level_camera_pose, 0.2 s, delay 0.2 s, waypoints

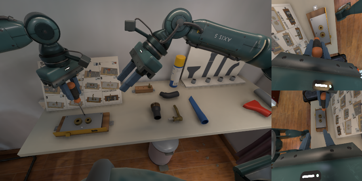R -40 218 287, -67 72 -17, -25 0 97, 43. L -218 278 300, 0 100 0, -40 0 -91, 25. Base. Head -14 41. Camera 442, 0 66 75, 100 0 0
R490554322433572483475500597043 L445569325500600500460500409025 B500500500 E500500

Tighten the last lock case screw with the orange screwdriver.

R490555322433573483475500597043 L445571326499600500404499473000 E502500
